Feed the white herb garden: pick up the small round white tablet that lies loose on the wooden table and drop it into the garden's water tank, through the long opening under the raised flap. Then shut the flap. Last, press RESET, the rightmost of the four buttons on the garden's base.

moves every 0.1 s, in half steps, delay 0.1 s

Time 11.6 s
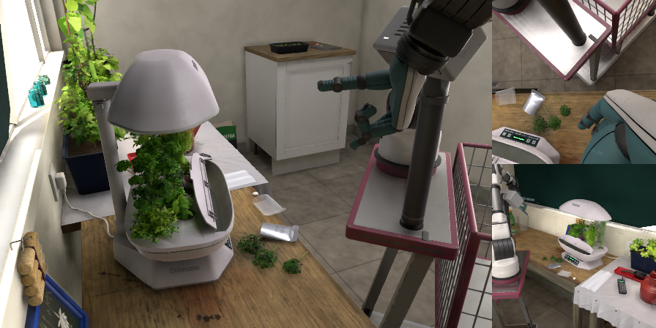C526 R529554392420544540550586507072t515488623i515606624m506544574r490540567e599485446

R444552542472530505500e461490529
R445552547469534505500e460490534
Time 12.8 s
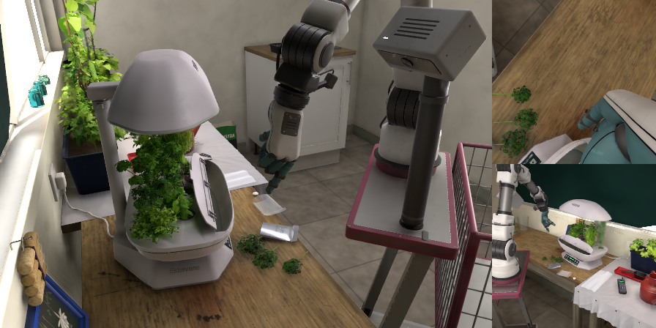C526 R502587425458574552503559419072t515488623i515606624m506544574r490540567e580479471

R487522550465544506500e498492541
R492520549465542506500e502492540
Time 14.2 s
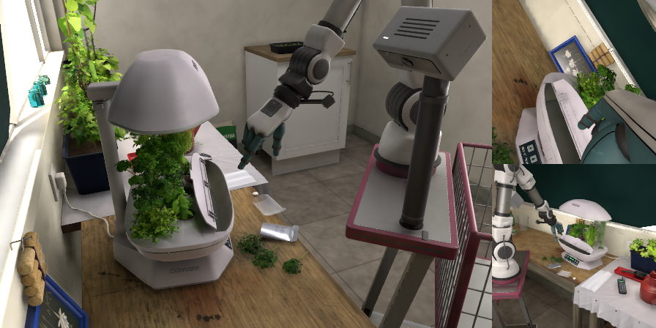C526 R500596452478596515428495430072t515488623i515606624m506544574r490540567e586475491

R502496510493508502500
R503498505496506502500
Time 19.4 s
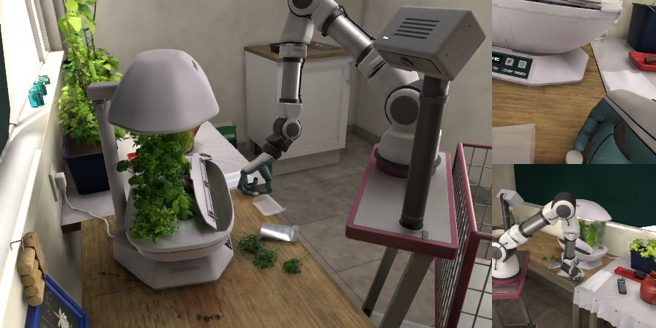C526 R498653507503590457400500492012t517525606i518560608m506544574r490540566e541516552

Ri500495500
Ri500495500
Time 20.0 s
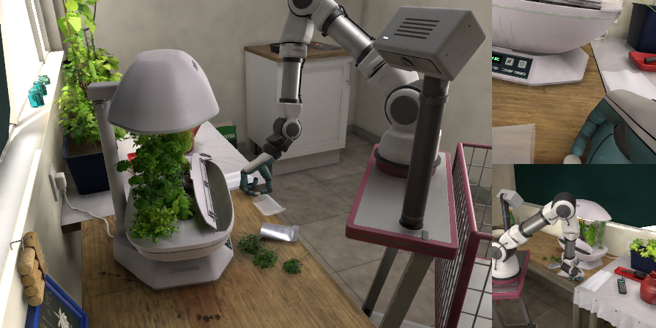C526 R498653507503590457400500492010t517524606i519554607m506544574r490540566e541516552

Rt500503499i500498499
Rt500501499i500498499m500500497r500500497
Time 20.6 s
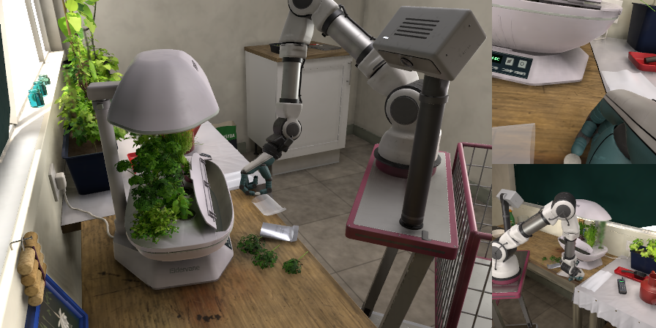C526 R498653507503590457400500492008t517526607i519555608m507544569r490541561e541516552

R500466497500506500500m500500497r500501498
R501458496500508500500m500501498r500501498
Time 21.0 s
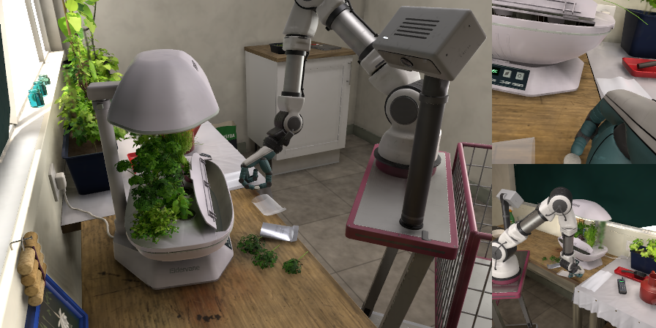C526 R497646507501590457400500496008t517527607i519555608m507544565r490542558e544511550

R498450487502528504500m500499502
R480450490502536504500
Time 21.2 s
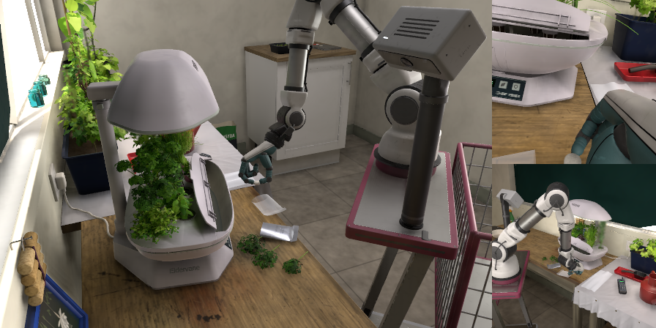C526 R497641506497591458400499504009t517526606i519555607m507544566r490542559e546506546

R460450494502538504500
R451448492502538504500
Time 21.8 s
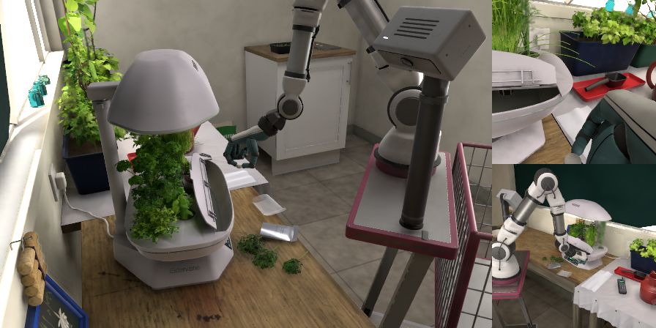C526 R484625502476591465411494545008t517526606i519555607m507543567r490542559e549492521

R483452450503538503500
R497454431502534504500t500503499i501496498m500501499r500500499
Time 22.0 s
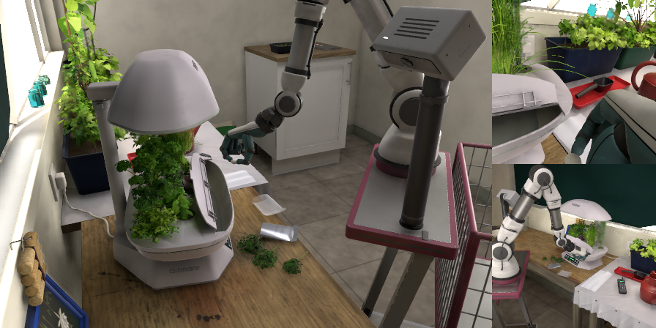C526 R481620498470591470418492557008t517526606i519555608m507543567r490542559e551488511

R506456415502526504500i501494498m500501498
R501470405503522503500i501495498
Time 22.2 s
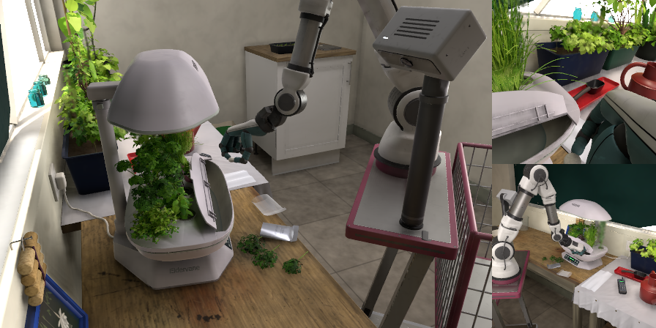C526 R481615491466590474425491566008t517527607i519556608m507544566r490542559e554485501

R491482399501522501500t500501499
R472492405501518501500t500502499
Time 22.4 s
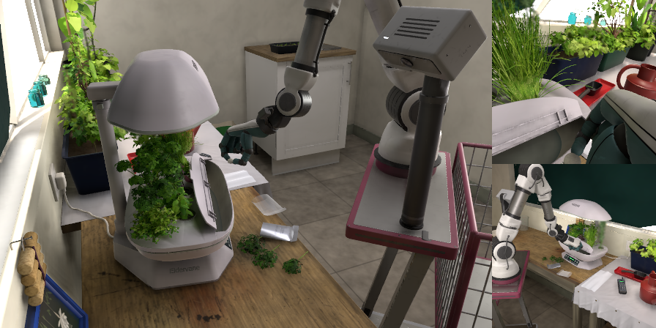C526 R480613480463590477431489571008t517527607i519555608m507544565r490542558e557484492

R455494415501516501500
R462510440t500503498i501495497r500500499
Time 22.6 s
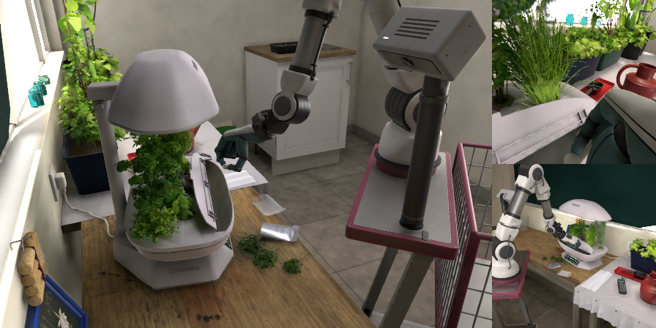C526 R476612471461590480435489575008t517527607i519555608m507544565r490542558e555485486

R480524469500506500500
R494520492m500500499
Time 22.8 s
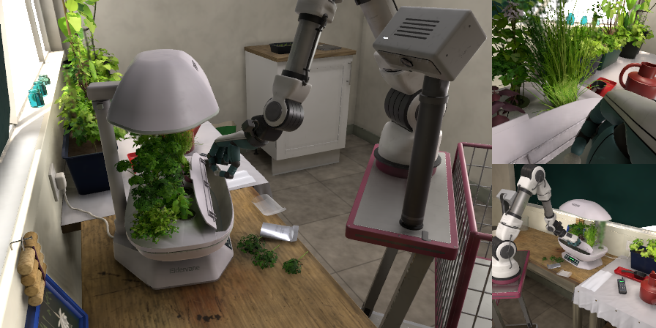C526 R473614465461590481438489577008t517527607i519555609m507544565r490542558e551488481

Rt500501499i501495498m499500500
Ri501496498m500500501r500500501
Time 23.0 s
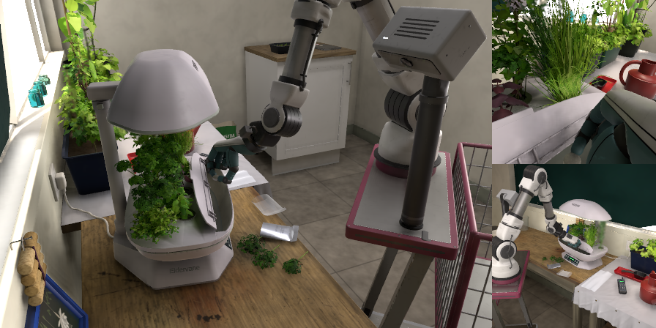C526 R472616465460590482438489578008t517527607i519556609m507544565r490542558e548490480

Rm500500502r500500502
Rm500500502
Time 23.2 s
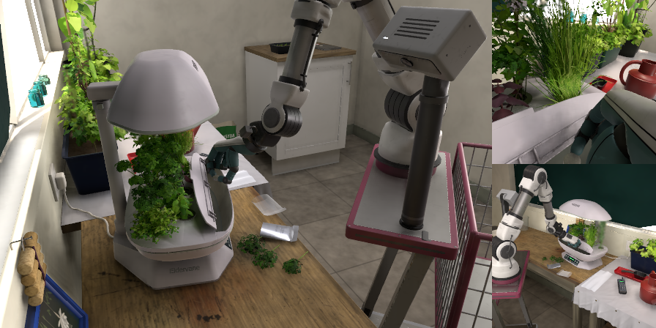C526 R472616465460590482438489578008t517527607i519555609m506544566r490542558e548490480

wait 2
R501496501
hold
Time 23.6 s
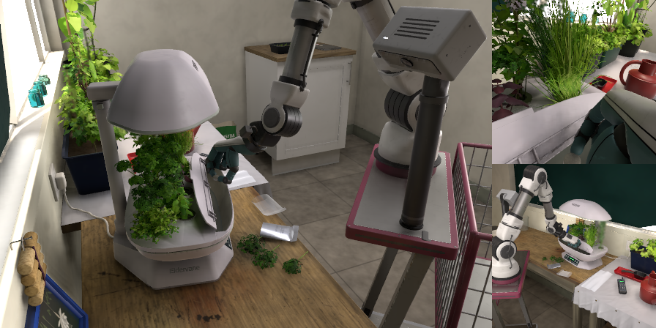C526 R472616465460590482438489578008t517527607i519555609m506544567r490542559e548490480

hold
hold
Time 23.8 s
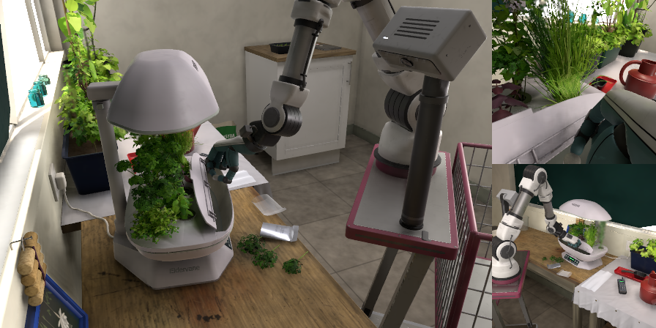C526 R472616465460590482438489578008t517527607i519555609m506544567r490542559e548490480

Rt500500499i500498499
Rt499500500i500499500
Rt500498500i500502500
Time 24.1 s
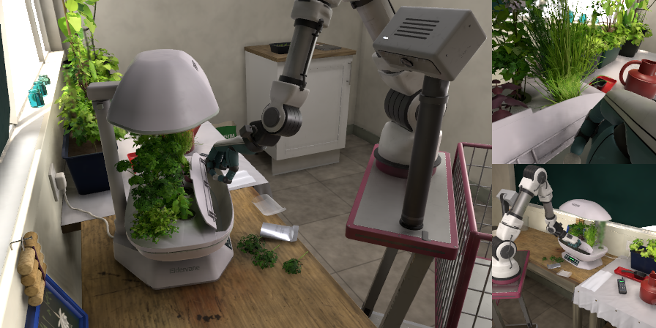C526 R472616465460590482438489578008t517527607i519555609m506544567r490542559e548490480

Rt500496500i500504500
Rt499491500i498516499m500500502r500499502
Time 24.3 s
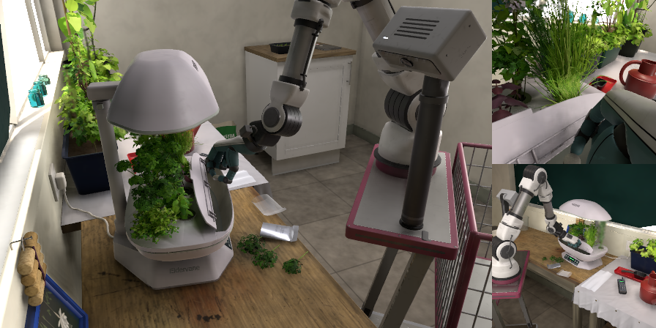C526 R472616465460590482438489578010t517526607i519557609m506544567r490542559e548490480

Rt499493500i498514499m500499504r500499504
Rt500500499i498508499m500499505r500499505
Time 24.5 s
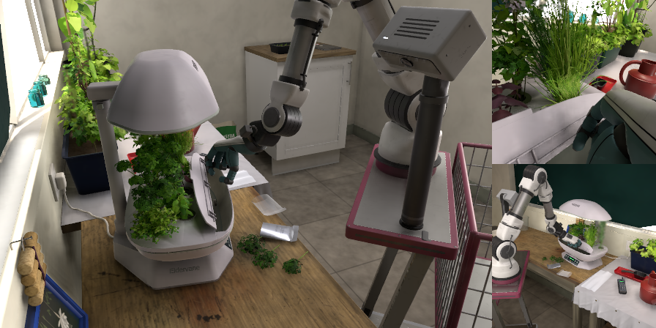C526 R472616465460590482438489578020t516520607i518566608m506544568r490541561e548490480

Rt501505500m500500504
R506490484501504501500t501503500i500501500m500500503r500499503
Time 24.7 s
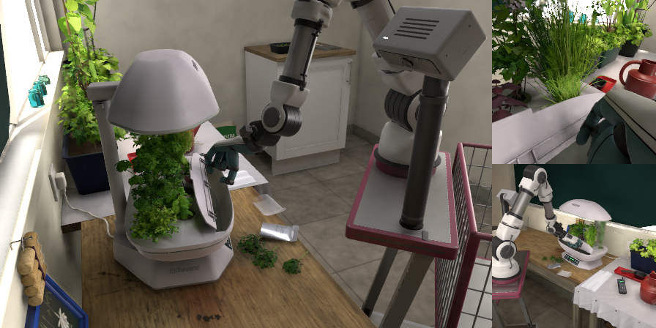C526 R472616465460590482438489578022t516520606i517571608m506543572r490541564e548490480

R517474456504514501500t500501500i500501500m500500502
R526466432507522501500t500499500i500502500r500500501
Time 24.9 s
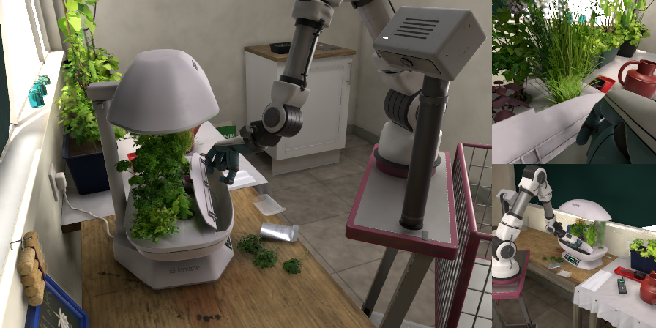C526 R473614463459590483440488579020t517522607i517571608m506544574r490540566e549490479

R529472422508528499500
R532478416511532499500t500499500
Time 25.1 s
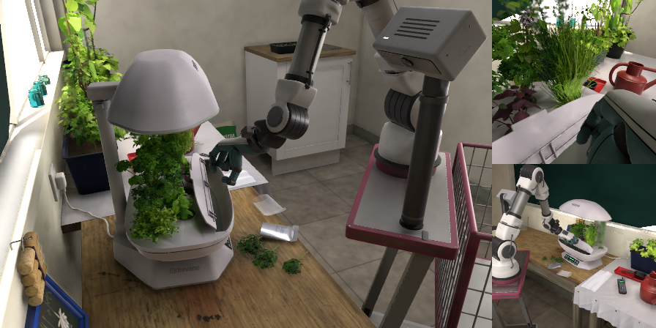C526 R475611455458590489448486584021t517522607i517572608m506543574r490540566e551489475

R534482410511534499500
R535484406511536499500t500498500i500501500
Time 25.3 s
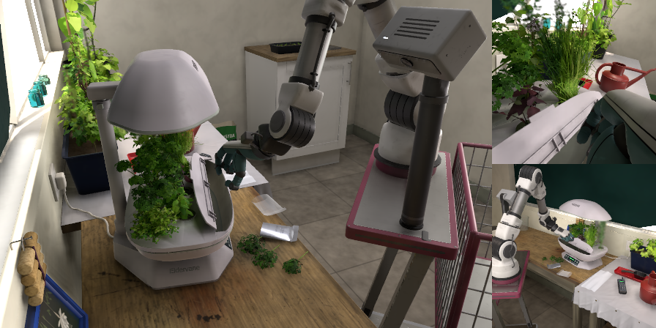C526 R479609447457590498458482589022t517521607i517573608m506543574r490540566e551491469

R535486406511536499500
R533488412510532501500i500501500
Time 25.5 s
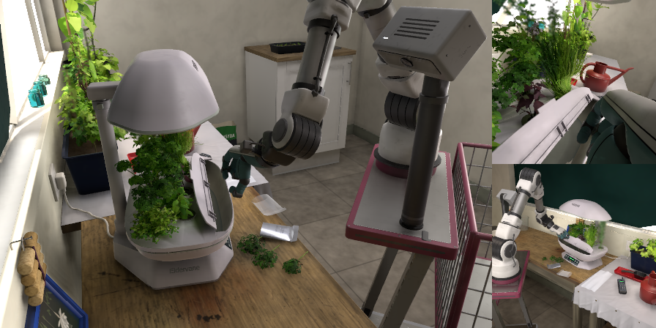C526 R482607437458590507471479593023t517520607i517573608m506543574r490540566e549494462

R527490430507526501500
R517492456504516501500
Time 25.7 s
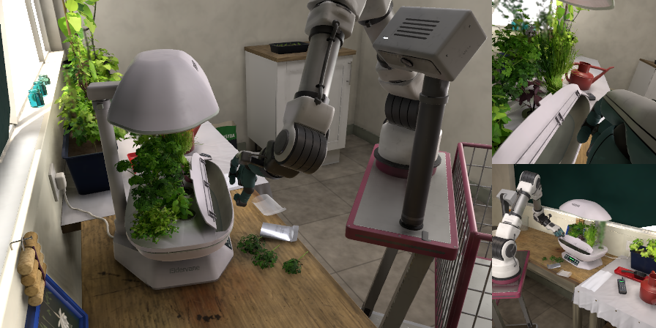C526 R486607428459590515481475595024t517520607i517574608m506543574r490540566e547499454

R509494481503508500500
R503496497500502500500
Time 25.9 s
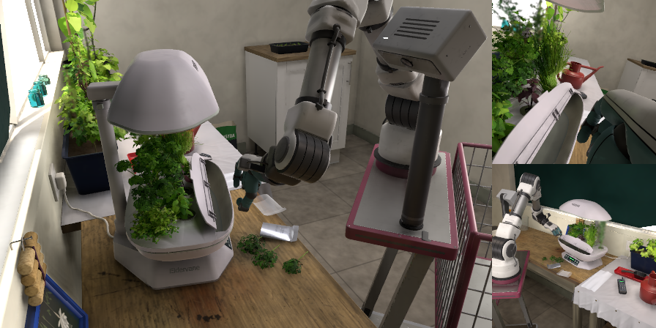C526 R487606425460590518486474596024t517520607i517574608m506543574r490540566e546502450

hold
hold
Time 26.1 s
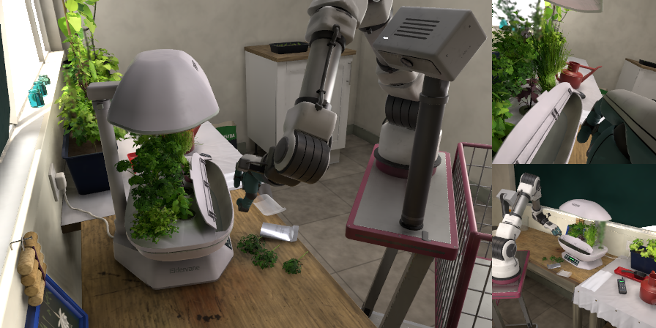C526 R487606424460590519486474596024t517520607i517574608m506543574r490540566e546502449

Rt503502501i499504502m500500501
Rt525515503i499518507m499499515r500499506
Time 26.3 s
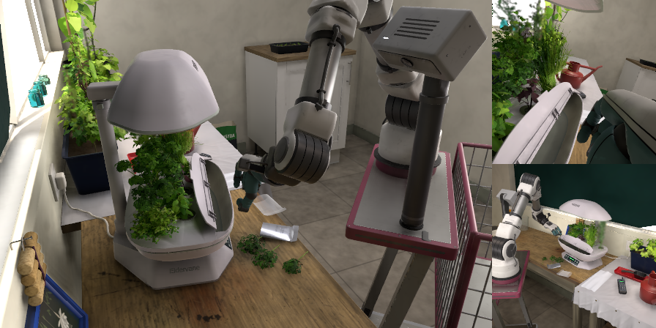C526 R487606424460590519486474596024t517520607i517574608m506543574r490540566e546502449

Rt544535497i502545504m498529545r499506531
Rt545553482i505554494m498582543r495547552
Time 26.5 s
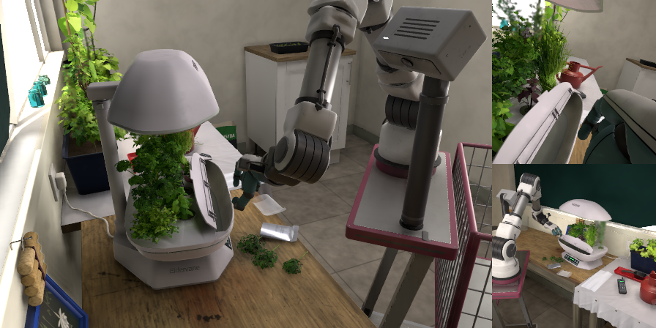C526 R487606424460590518486474596022t533528610i516587614m505542586r490539571e546502449

Rt522560469i508541487m499601511r494598527
Rt497550469i508520488m500573484r494589501
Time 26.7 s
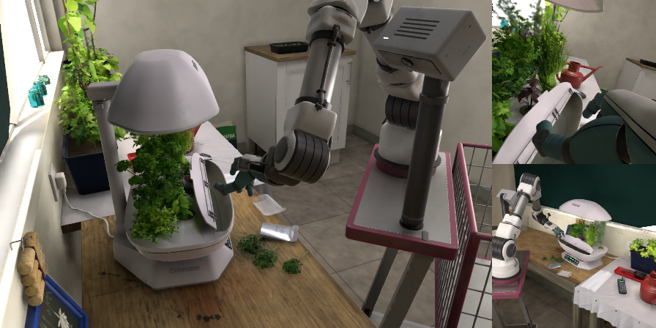C526 R487606424460590518486474596035t568563599i519627610m504599627r489567615e546502449

Ri506510491r496549482
Rt495509494i502502499m500506495r499511492
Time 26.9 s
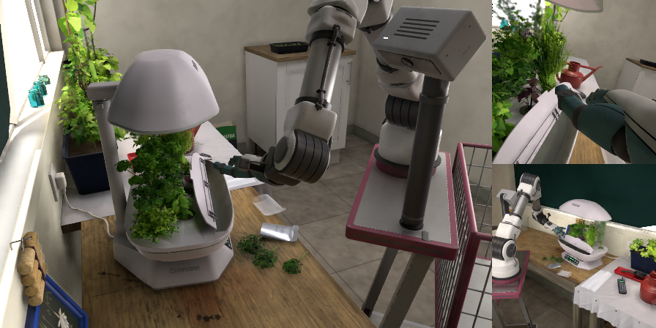C526 R487606424460590518486474596031t566596578i525638602m504645610r483634608e546502449

Rt497494505i494479517m500478513r500493504
Rt492479513i491446529m500430515r502457516
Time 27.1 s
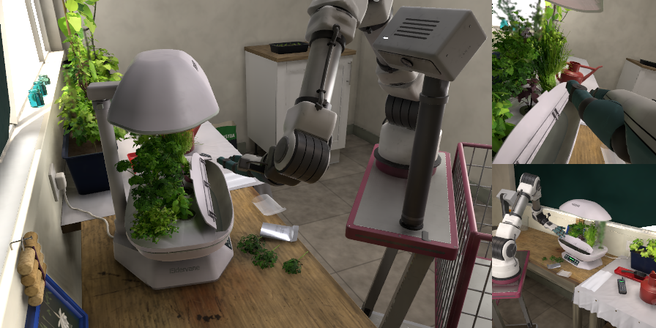C526 R487606424460590518486474596028t562600575i526640602m504647609r483638605e546502449

Rt480466512i492421521m501405480r505415497
Rt469458501i498432506m502427454r506418460
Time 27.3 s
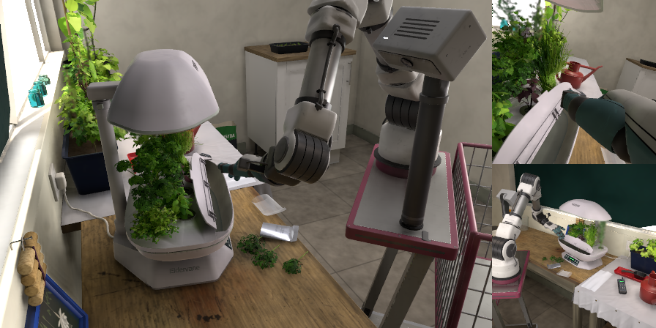C526 R487606424460590518486474596000t555587586i518603625m504595625r484607619e546502449

Rt473466493i501462497m501470457r505453451
Rt482478495i501487497m501494481r502488470
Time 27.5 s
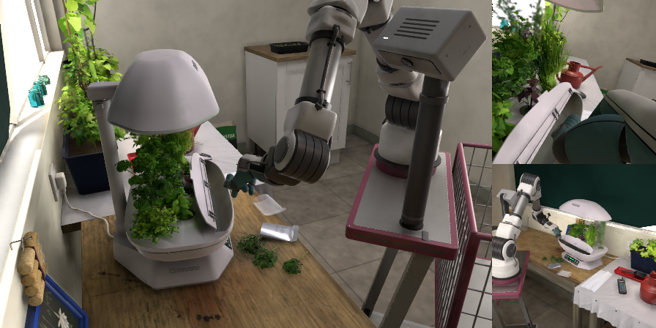C526 R487606424460590518486474596000t535561586i517556627m505546586r489544588e546502449

Rt492491498i500496499m501499494
Rt497497499i500498499m501500497r500500494
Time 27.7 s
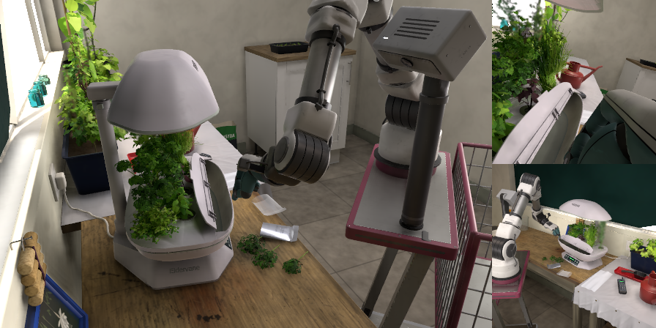C526 R487606424460590518486474596000t524547583i517551625m506544577r490540571e546502449

R490496491t498498499i500498499m500500498
R466492475
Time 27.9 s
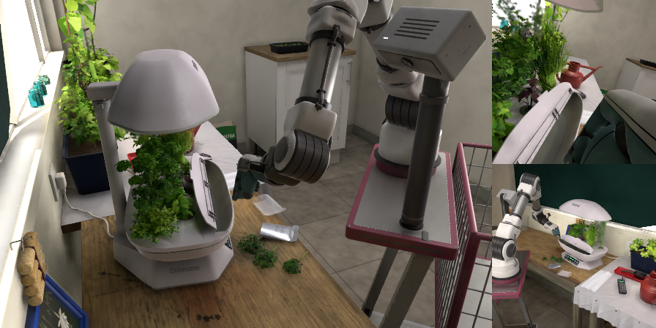C526 R487606424460590518486474596000t523545582i517549625m506544575r490540568e546502449

R442490460t499500498i500501500
R426488448t499501498i500502501
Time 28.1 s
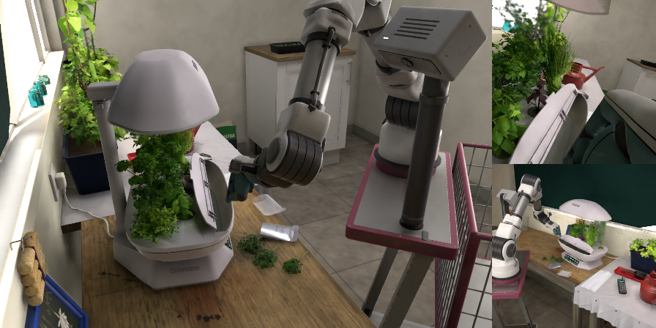C526 R482605421460590519486474596000t522544582i517546624m506544574r490540566e545504448

R433494452i500502501
R447508464
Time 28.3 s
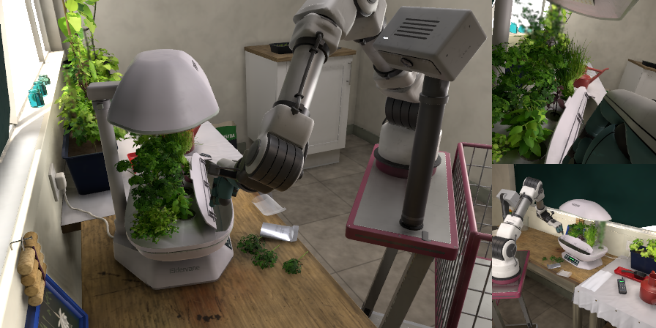C526 R474604415460590519486474596000t521544580i518547624m506543574r490540566e541509446

R468524479
R481534491
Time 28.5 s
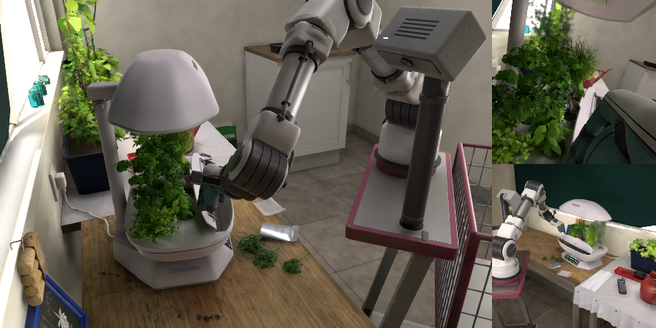C526 R469606412461590519487474596000t521544580i517548625m506543574r490540566e538514443

R499526499
R513506503
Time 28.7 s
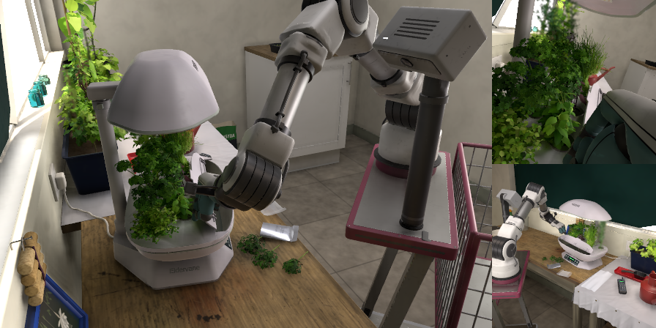C526 R467610411460590519486474596000t521545580i517548625m506543574r490540566e536517441

R524488506
R530480505
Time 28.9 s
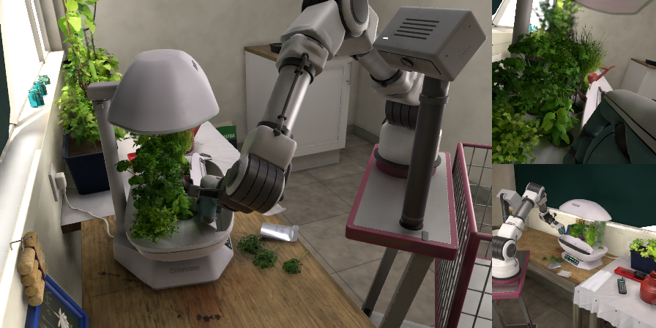C526 R469610412460590519486474596000t521545580i517548625m506543574r490540566e536517441

R539480508
R549490508
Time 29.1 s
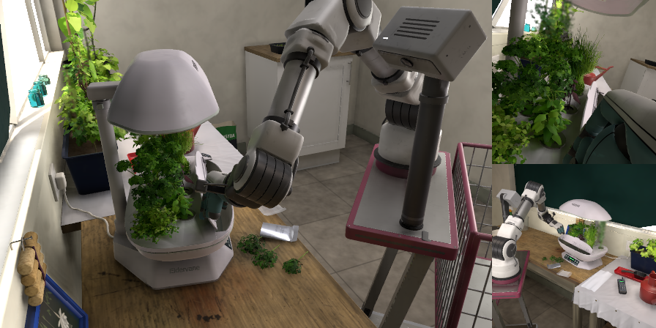C526 R472608412460590518486474596000t521545580i518548625m506543574r490540566e538515442

R550500510
R543510509i499500500
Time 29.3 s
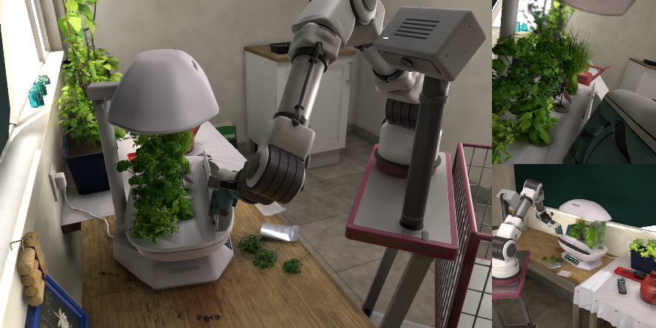C526 R477608413460590518486474596000t521545580i518548625m506543574r490540566e540512443

R534522506
R529534504
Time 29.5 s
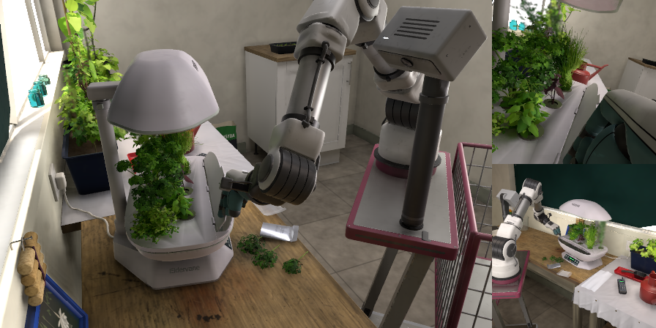C526 R481610414460590518486474596000t521545580i517548625m506543574r490540566e541511443

R519530503
R509514502
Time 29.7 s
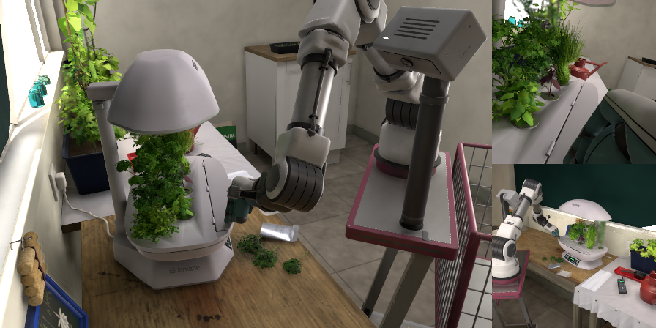C526 R484614414460590518486474596000t521545580i517548625m506543574r490540566e541511442

hold
R503504500500500497500
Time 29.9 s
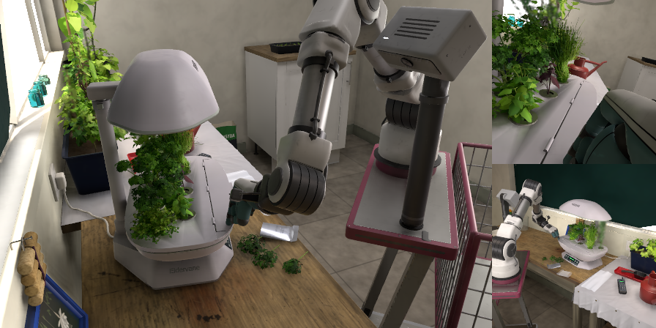C526 R484614414459590518486474596000t521545580i517548625m506543574r490540566e541512441

hold
hold
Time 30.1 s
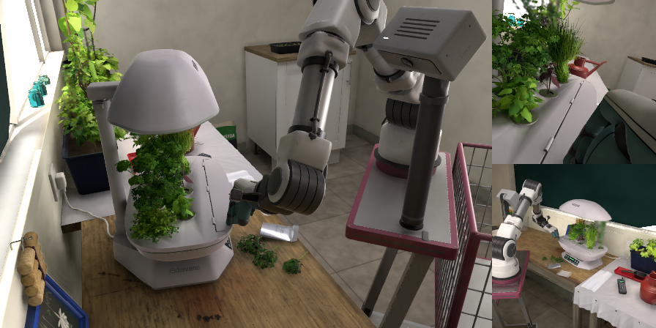C526 R484614414460590518486474596000t521545580i517548625m506543574r490540566e541512441

R521488516499500501500i500499500
R538476536499500504500
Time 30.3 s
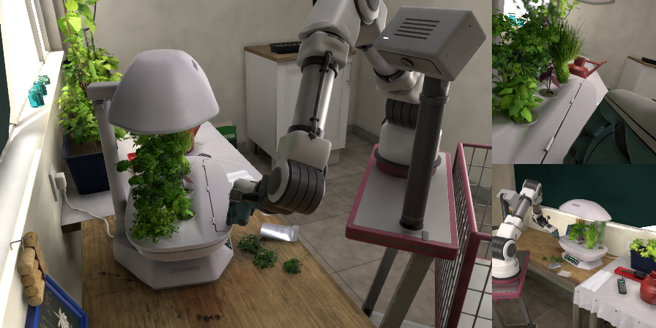C526 R484614414460590518486474596000t521545580i517548625m506543574r490540566e541512441

R549478565495498514500
R549496589493496523500
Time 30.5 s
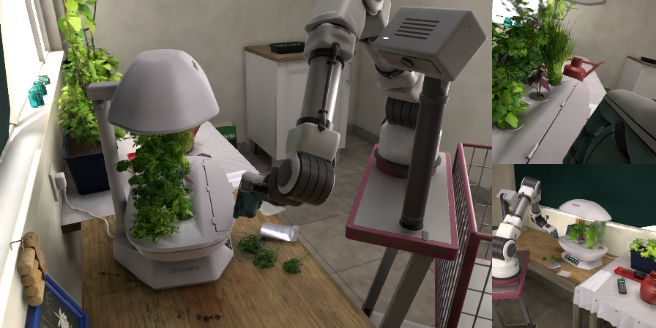C526 R489612419458589518486475596000t521545580i517547624m506543574r490540566e544508444

R539512601492498527500i500501500
R523524603492498527500
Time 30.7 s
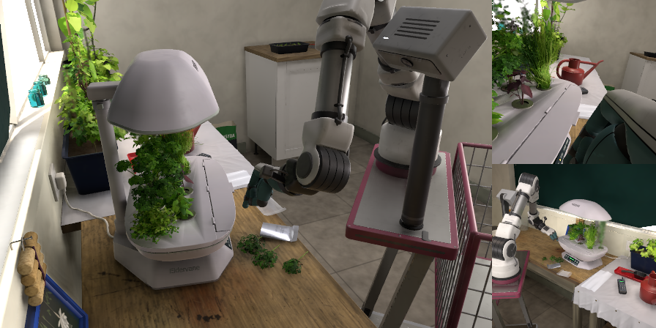C526 R493612430449585514487476596000t521545580i517547624m506543574r490540566e548502448

R502536600494498522500
R485544596495500514500
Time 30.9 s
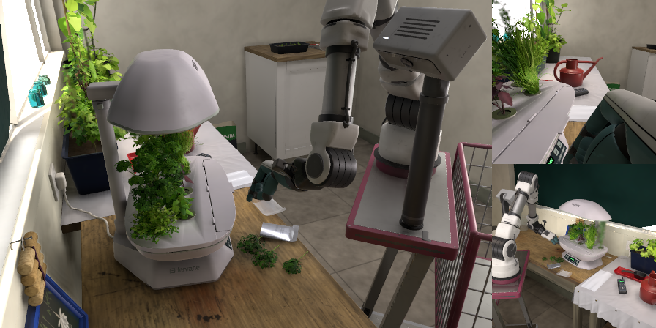C526 R495615440441580511488478597000t521545580i517548624m506543574r490540566e549500450

R472552595497500513500
R467554588497498513500
